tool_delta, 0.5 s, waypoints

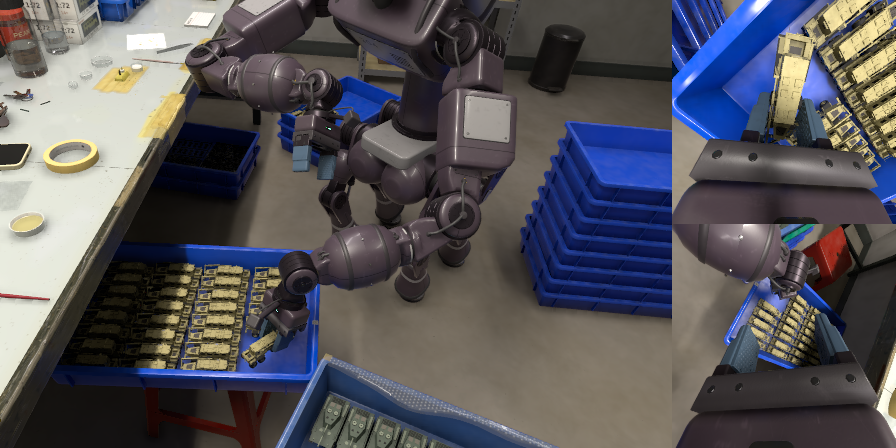R -7 580 838, -6 70 -71, -63 -58 -52, 70. L -73 876 630, -26 94 -23, -67 0 74, 35. Camera 1369, 4 65 76, 100 -7 0

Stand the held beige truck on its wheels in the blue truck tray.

R500500500 L494500515500500500496
